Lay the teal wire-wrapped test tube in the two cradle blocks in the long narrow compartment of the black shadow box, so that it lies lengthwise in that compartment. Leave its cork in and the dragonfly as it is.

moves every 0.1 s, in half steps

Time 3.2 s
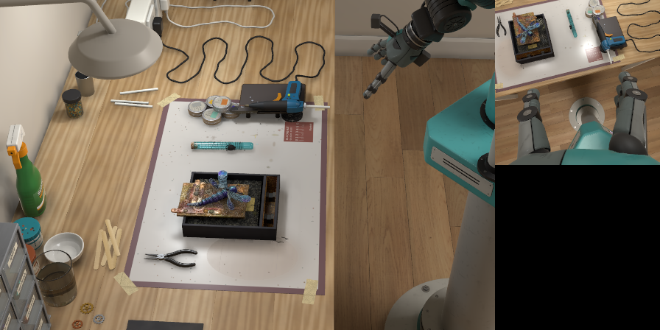C543 R561766602446582520528495596106t500436622i519562623m500562623r481562623

hold
Ri500502499r500502499
Ri500509496r500509496
Ri500512494r500512494
Ri500520488r500520488
hold
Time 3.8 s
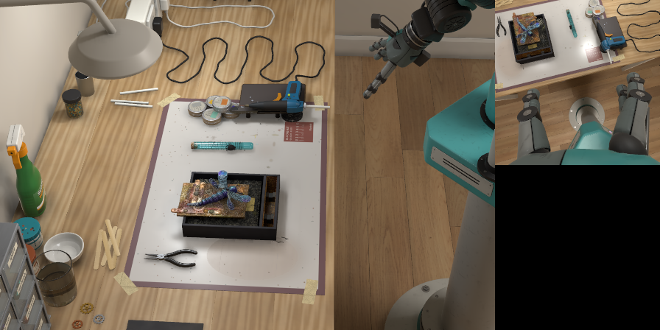C543 R561766602446582520528495596106t500436622i519574618m500562623r481574618

Ri500512491r500512491
hold
hold
R494502502
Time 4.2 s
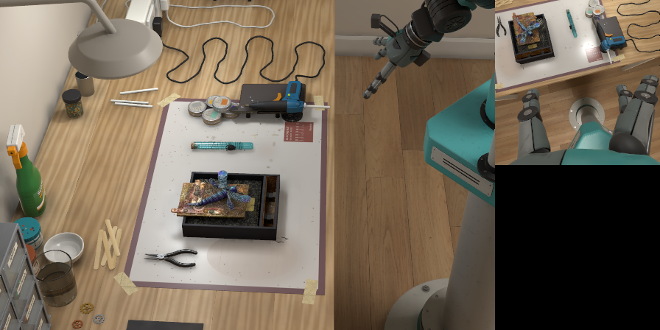C543 R561766602446582520528495596106t500436622i519585609m500562623r481585609

R468512509500498500500t500504500i500501499m500496500r500501499
R440522517500496500500t500507500m500493500
R424532522498494500500t500510500m500490500
R417538524498494500500t500511500m500490500
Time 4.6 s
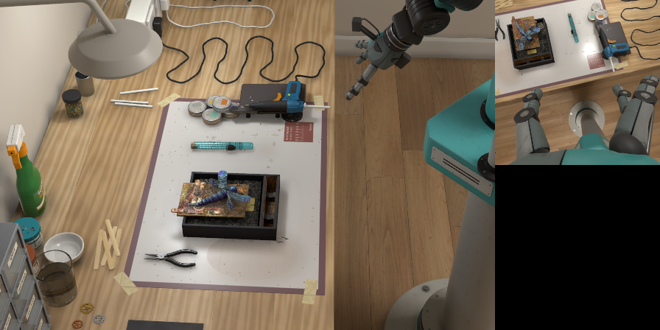C543 R550771605446582518525495597099t500442622i519585610m500555624r481585610

R415542524498492502500t500510499m500489499
R417546524498492502500t500508499m500489499
R419548524498492500500t500506500m500489500
R419550524498492500500t500506500m500490500
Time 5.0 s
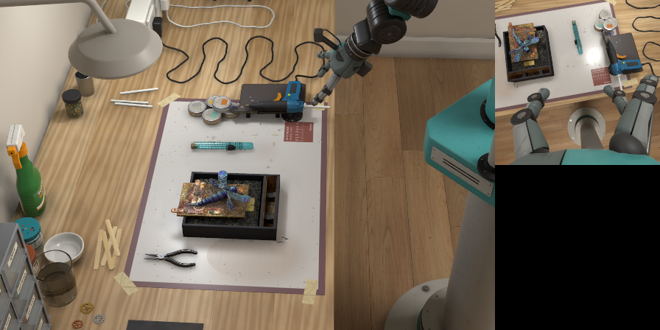C543 R534779609445582515520496598078t500451622i519585610m500544623r481585610

R421552524498492502500t500506500m500489500
R422556522498490502500t500508500m500488500
R424558522498490502500t500509500m500488500
R424558522498492502500t500509500m500489500
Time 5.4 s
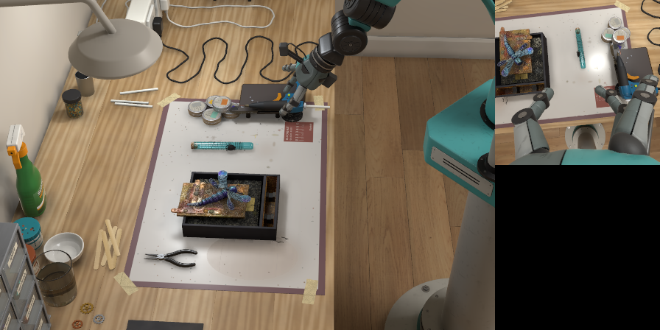C543 R514793615444582509513498599057t500459622i519585610m500530623r481585610

R426560522498492500500t500508500m500495500
R428564522498492500500t500508500m500496500
R436564519498494502500t500507500
R442564515498494502500t500508500m500498500
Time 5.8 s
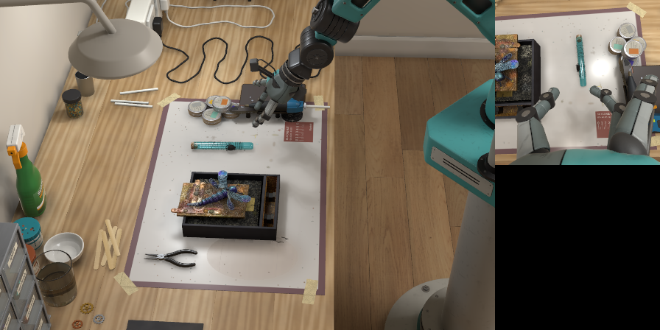C543 R498806619443582505507499600042t500467622i519585610m500524623r481585610

R452558513t500505500
R464552511500496500500t500505500
R482538504t500506499
R496524502t500507498i500501499m500490497r500501499
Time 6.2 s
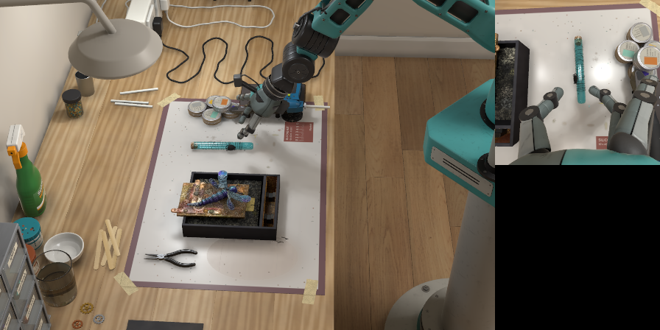C543 R490818621443582503504500600035t500473622i519585610m500523623r481585610

R500512500t500502500m500499500
R500508500t500503500m500497500
Rt500500501i500502498m500504501r500502498
hold
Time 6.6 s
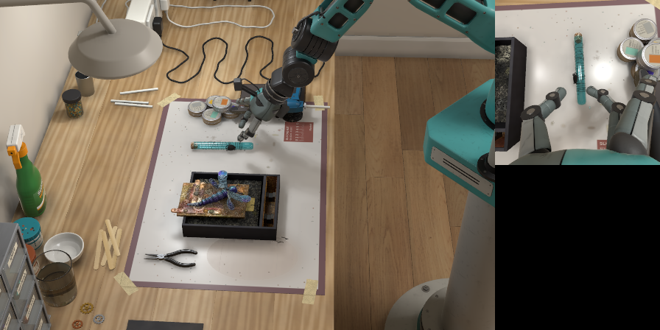C543 R490820621443582503504500600028t500476622i519584610m500519623r481584610

hold
R498522506
R496544512
R498552510
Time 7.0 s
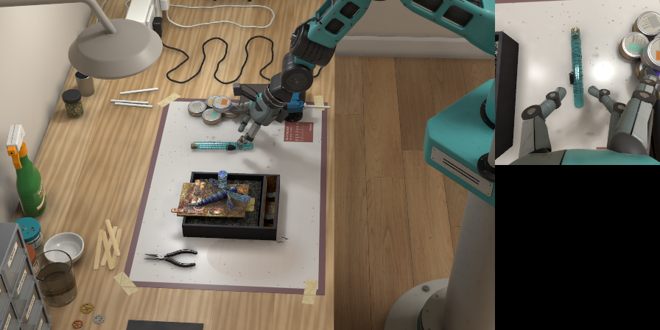C543 R490824623443582503504500600031t500476622i519584610m500522623r481584610

R500548504
R500538500
R500526500
R500514500
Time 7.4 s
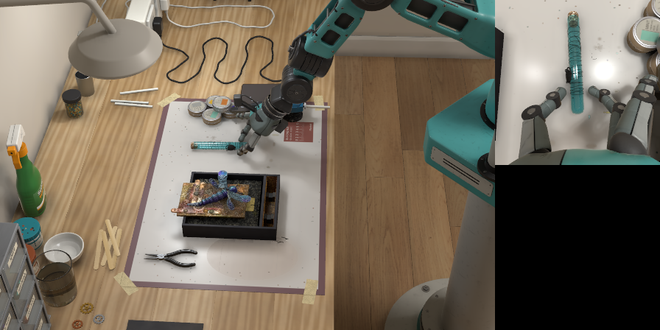C543 R489832623443582502504500600031t500476622i519584610m500522623r481584610

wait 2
R502504500
R502500500
hold
R500500500t500500499
R500500500500500500500
hold
Rt500502500m500499500
Rt500504500m500496500
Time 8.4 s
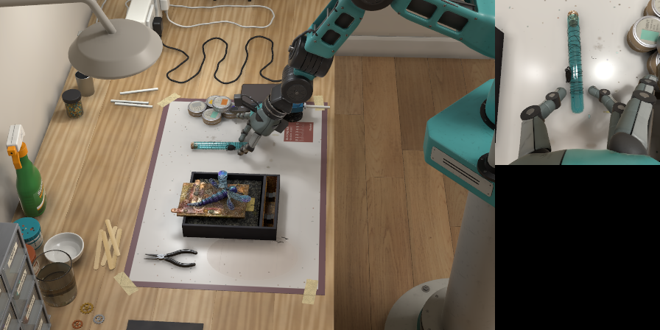C543 R490832623443582502504500600031t500476621i519584610m500522623r481584610

hold
Rt500504500m500496500
Rt500504500m500496500
Rt500504500m500496500
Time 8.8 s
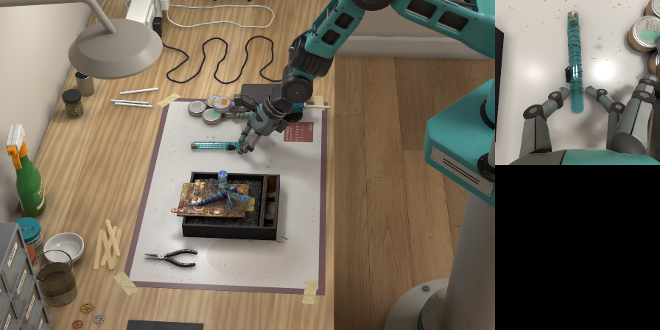C543 R490832623443582502504500600022t500481621i519584610m500517623r481584610

Rt500504500m500496500
Rt500504500m500496500
Rt500504500m500496500
Rt500502500m500498500
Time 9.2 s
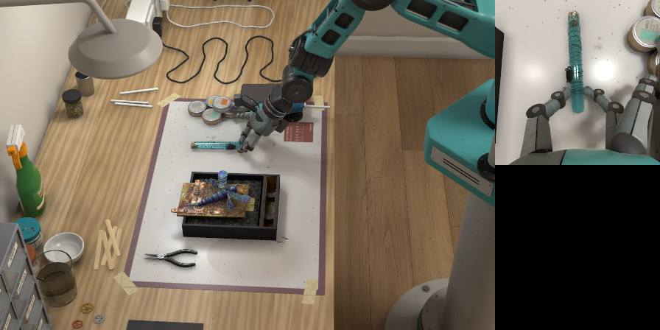C543 R490832623443582502504500600015t500484621i519584610m500514623r481584610

Rt500509497i500501499m500485494r500501499
Rt500518491i500498502m500471483r500498502
Rt500526485i500495504m500463473r500495504
Ri500494505m500465474r500494505
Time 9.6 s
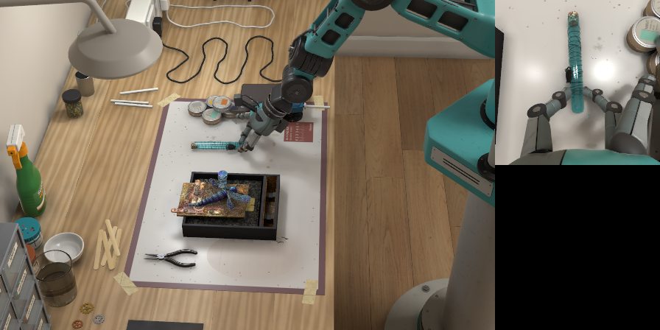C543 R489832623443582503504500600011t500486621i519583612m500511622r481583612

Rt500526485i500494505m500464475r500494505
Rt500525486i500495504r500495504
hold
R500498500
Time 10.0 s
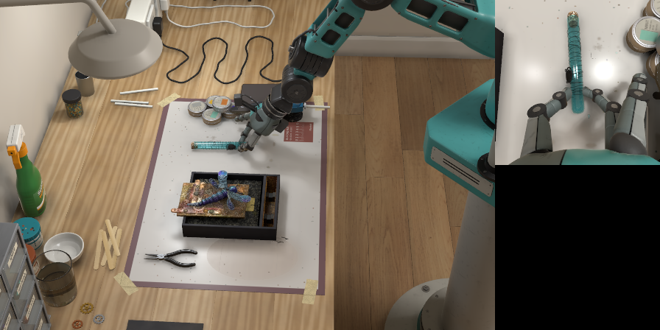C543 R490832623443582503504500600010t500486621i519577616m500511622r481579614

R500488498
R500474498
R500462496
R502456494
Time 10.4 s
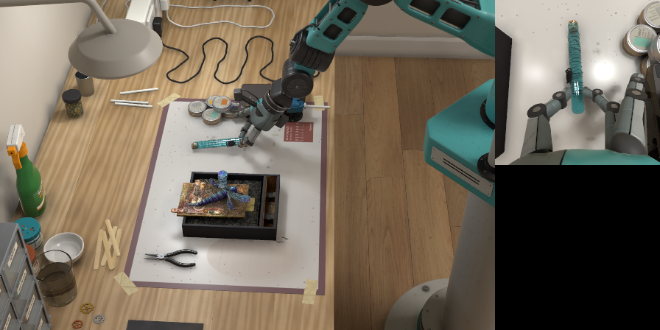C543 R490827623443582503504500600010t500486621i519575617m500511622r481576617

R504450488500498500500
R508448482502492500500
R510450478504480502500
R509458476504468504500
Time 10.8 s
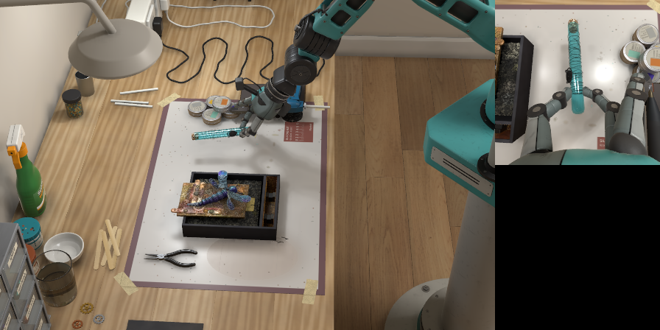C543 R491816619442582500497498600010t500486621i519575617m500511622r481575617

R509464476506464504500
R511468474506464504500
R511472472506462504500
R509476474506462504500
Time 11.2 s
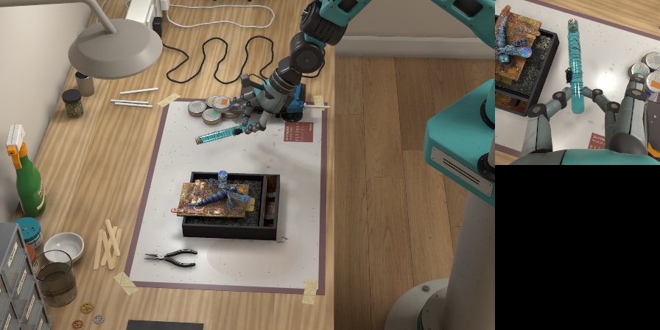C543 R494809613442580487469493595010t500486621i519575617m500511622r481575617

R511480474506462502500
R511482472506464502500
R511484472506462504500
R511486472504462504500
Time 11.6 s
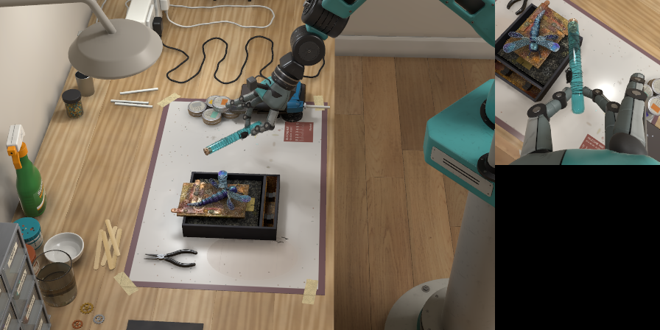C543 R496805607445580476447488584010t500486621i519575617m500511622r481575617

R511486472504464504500
R511488470506462504500
R511492470506462504500
R511494470506464504500
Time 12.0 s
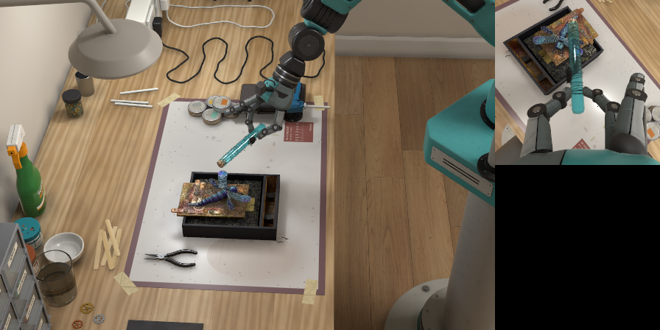C543 R499803601451580465426483565010t500486621i519575617m500511622r481575617

R511496468506464502500
R511498466506462502500
R513500466506462504500
R513504466506464504500
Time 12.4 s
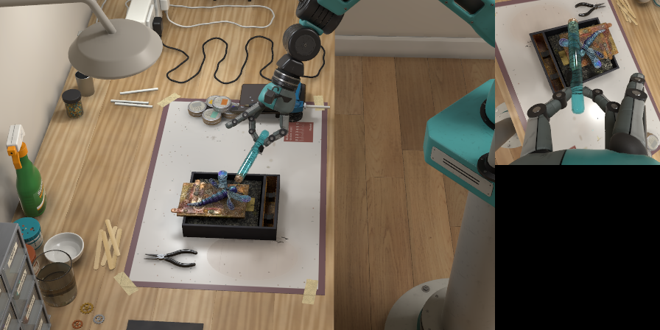C543 R502802592462581455410478537010t500486621i519575617m500511622r481575617

R513508464504464504500
R513516464506462504500
R511526468506464504500
R509532474504468502500
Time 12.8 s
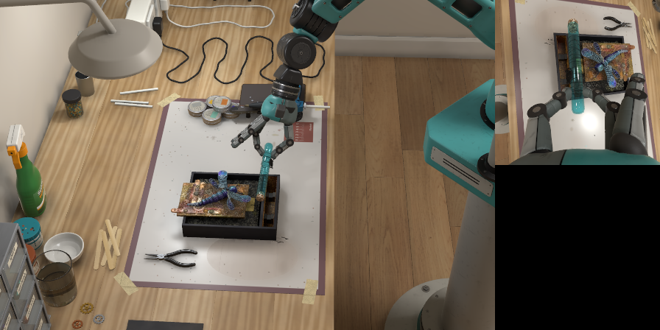C543 R505806584473582450404474509010t500486621i519575617m500511622r481575617

R506528486502480502500
R502522496
R500514500
R500508500
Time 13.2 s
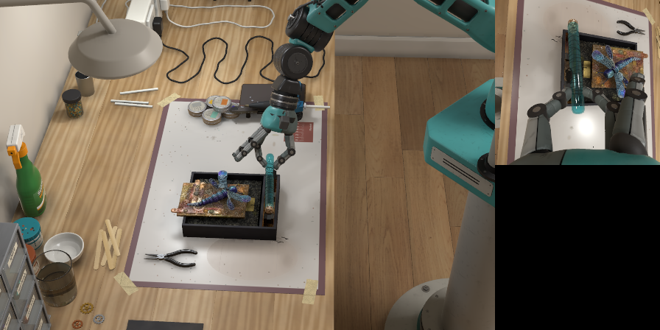C543 R506811582477582448404473500010t500486621i519575617m500511622r481575617

hold
hold
hold
R502512498504502500500
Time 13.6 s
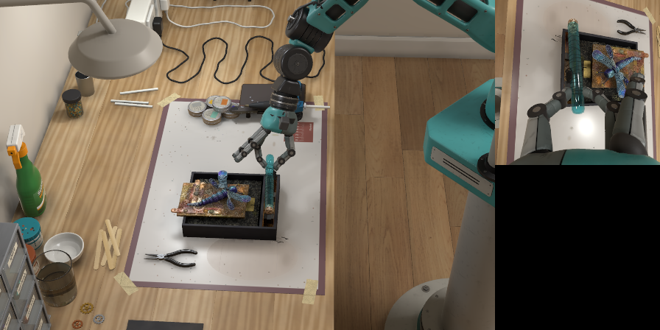C543 R506811582477582448404473500010t500486621i519575617m500511622r481575617

R502524498508504500500
R502528496508506500500
R502528496506506502500
R502528496504502502500
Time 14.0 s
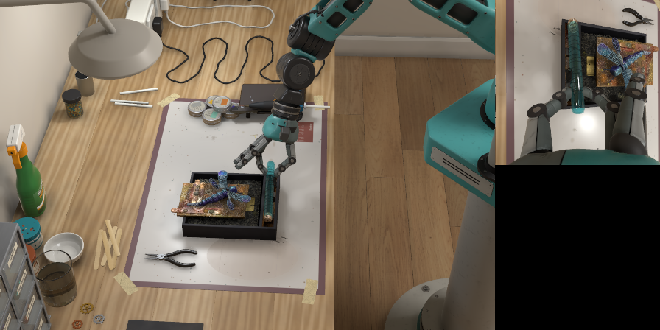C543 R506817582475585454404473503010t500486621i519575617m500511622r481575617

R502528494502500500500
R500524494
R500518494
R500510496
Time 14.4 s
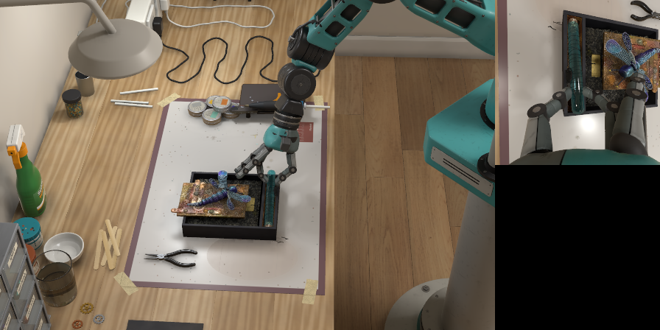C543 R506822581475585454404473502010t500486621i519575617m500511622r481575617

hold
hold
R500502500t500514494m500480490
R500504500t500499500m500499500
Rm500501500
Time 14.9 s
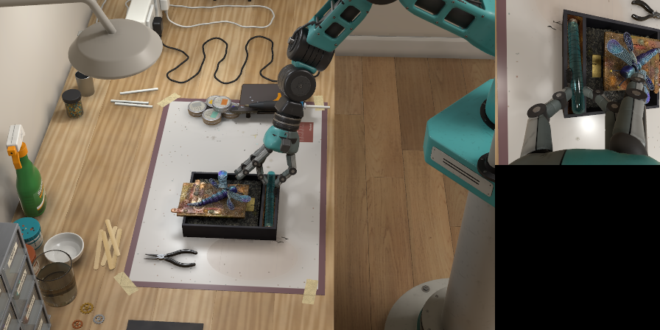C543 R506822580475585454404473502012t500486620i519575617m500513623r481575617

R500500500
R502478500t500498500m500499499
R506452500t500498500m500499499
R518430504t500494500m500503499r500501500
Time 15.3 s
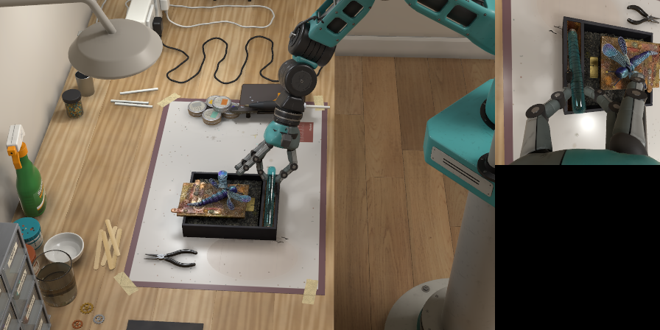C543 R506819580474585454404472502015t500484621i519575617m500515623r481575617

R532422507t500489501i500505496m500510500r500505496
R544432511t500486501i500505497m500513501r500508494
R548448511t500486501i500509493m500514501
R532472507t500486501m500513501r500507494
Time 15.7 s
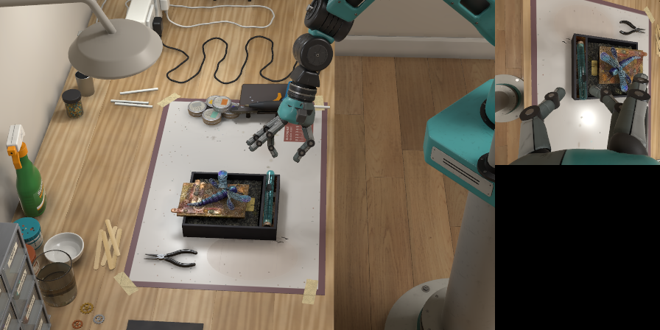C543 R516803582474585454404472503038t500473622i519579615m500525623r481582613

Rt500488500i500507494m500512500
R500500500
Rr500503497
R500500500i500502498r500502498
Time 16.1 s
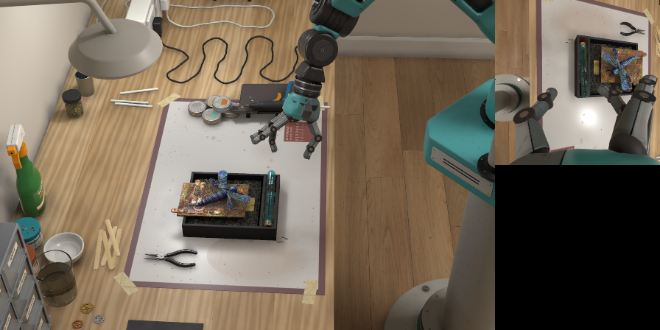C543 R517802583474585454404473502059t500462622i519584610m500536623r481583612

hold
R498504504t500503500m500497500r500504497
R490510514t500505500m500495500
R482516522498498500500
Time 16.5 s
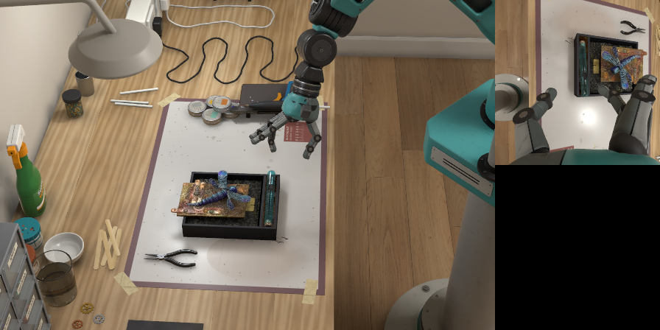C543 R517802583475585454404473502059t500462622i519584611m500536623r481583611

R479520524496498500500t500505500m500495500
R481522524496498498500t500504500m500495500
R481524524496498498500t500504500m500495500
R483526524496498500500t500504500m500495500
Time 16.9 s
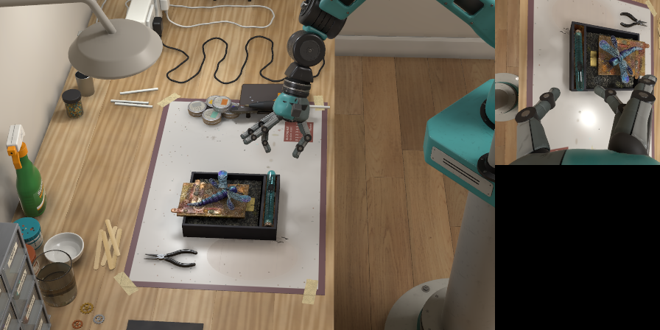C543 R512807589476584452404474501048t500467622i519584611m500530623r481586608

R482528522498498500500t500505500m500495500
R484530518498498500500t500505500m500495500
R486534514498498500500t500505500m500495500
R488534510498498500500t500505500m500495500
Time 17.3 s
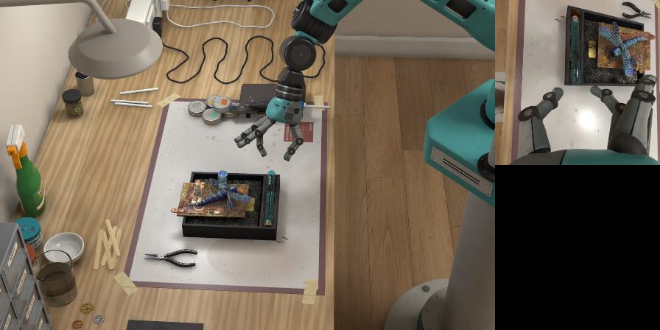C543 R508814594477583450404474500037t500472622i519584611m500524623r481586608

R492536506t500505500m500495500
R496536502t500505500m500495500
R498532498t500505500m500495500
R498526496t500505500m500495500
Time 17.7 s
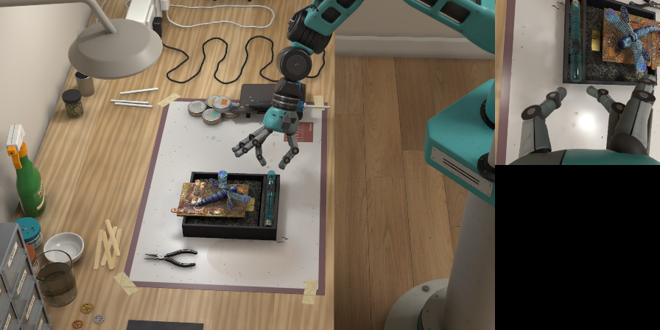C543 R507822594477583449404474500027t500477622i519584611m500519623r481586608

R500514498t500505500m500495500
Rt500505500m500495500
Rt500505500m500495500
Rt500505500m500495500
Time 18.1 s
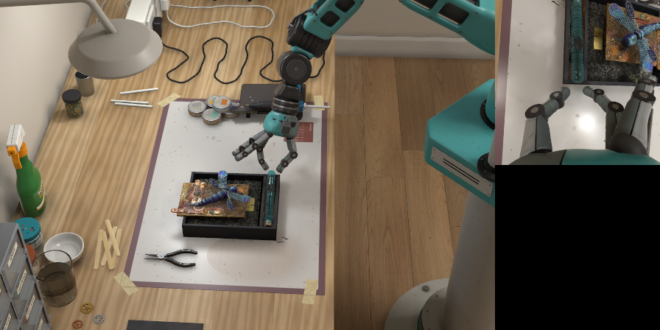C543 R507823594477583449404474500016t500482622i519584610m500513623r481586608

Rt500505500m500495500
Rt500505500m500495500
Rt500505500m500495500
Rt500505500m500495500
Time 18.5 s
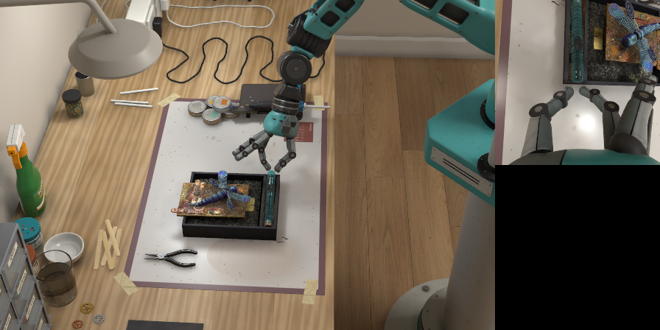C543 R507823594477583449404474500006t500488622i519584610m500508623r481586608

Rt500505500m500495500
Rt500505500
Rt500505500
Rt500501500m500498499
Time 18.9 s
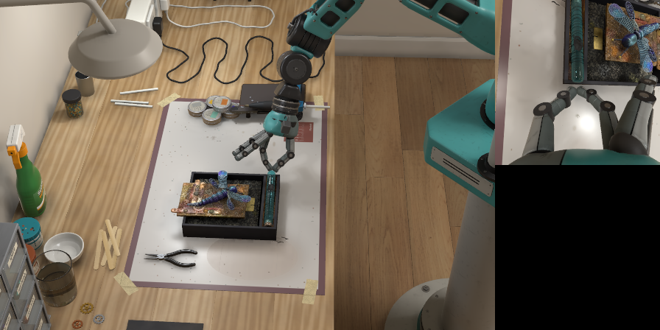C543 R507823594477583449404474500000t500492622i519584610m500505624r481586608

R500500498t500505498i500501499m500491496r500498501
R500500492t500504498i500499501m500492497r500496503
R498500488i500498502m500493497r500495504
R498500486i500498502
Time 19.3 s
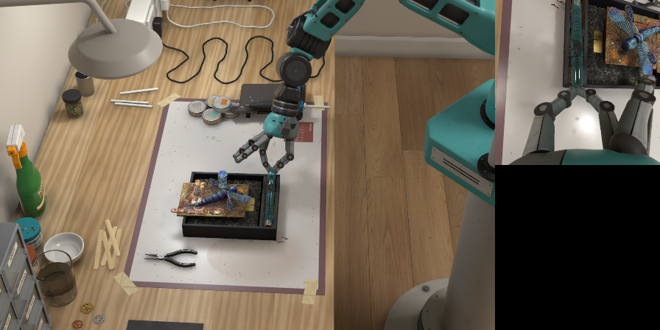C543 R507823592477583449404474500000t500493622i519583611m500504623r481583611

R500500486i500498502r500496503
R500502486t500502498m500494497r500496503
R500502486t500505497m500489494r500496503
Rt500509496i500498502m500483491r500495503
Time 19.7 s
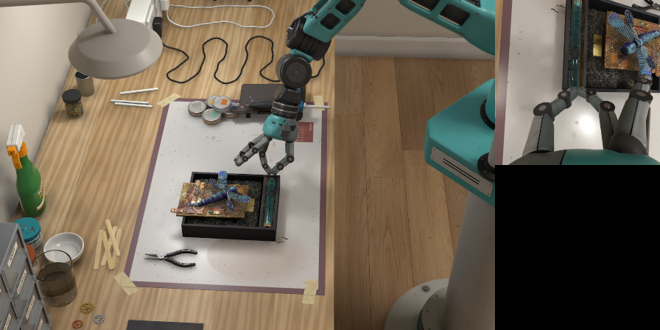C543 R507823590477583449404474500000t500493621i519581613m500503623r481578615

Rt500507497i500495503m500486493r500494504
Rt500501500i500495504m500495498r500494504
Rt500500499i500498501m500496498
R500502500t500498500m500499499r500499501
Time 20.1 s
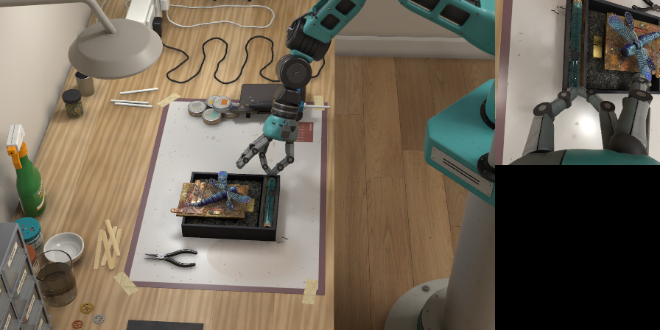C543 R507823590477583449404474500000t500493620i519576616m500504623r481572618

R500500504t500486502i500504497m500512501r500505497
R500490508t500472502i500508494m500529501r500511492
R500472508t500468501i500509493m500534500r500511492
R502454506t500474500m500526499r500510492
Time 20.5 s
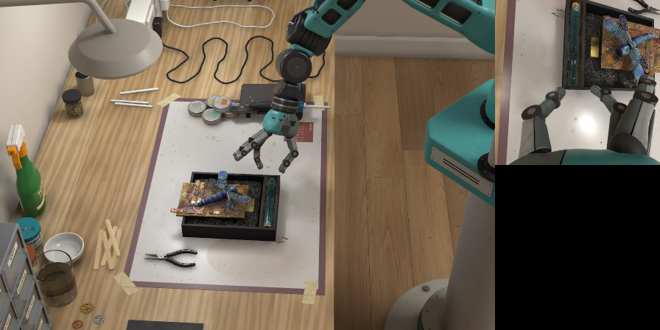C543 R507819591477583449404474500045t500471623i519584611m500530625r481582612

R500440506t500485499
R500434506m500505499
R498436504i500501499
R500450502t500499500
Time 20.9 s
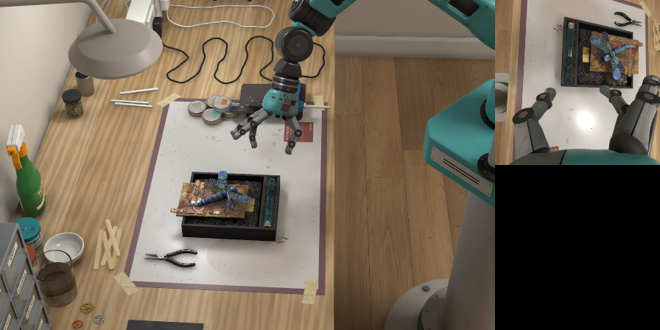C543 R507805592477583449404473500063t500461622i519586609m500538623r481586608

R500476500
Rm500499500
hold
R500500500
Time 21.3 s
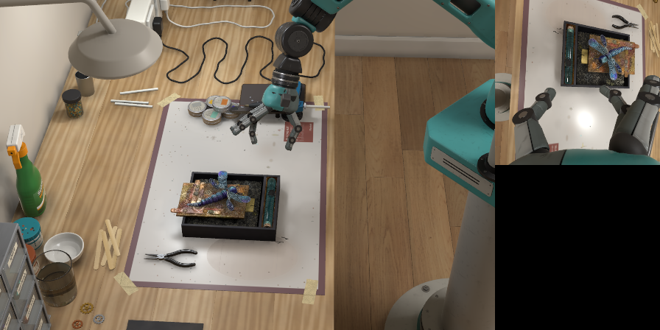C543 R507803592477583449404474500063t500461622i519586609m500538623r481586608

hold
hold
hold
hold
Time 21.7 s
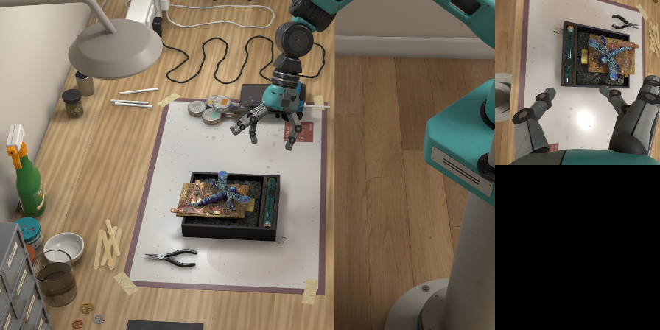C543 R507803592477583449404474500063t500460622i519586609m500538623r481586608

done
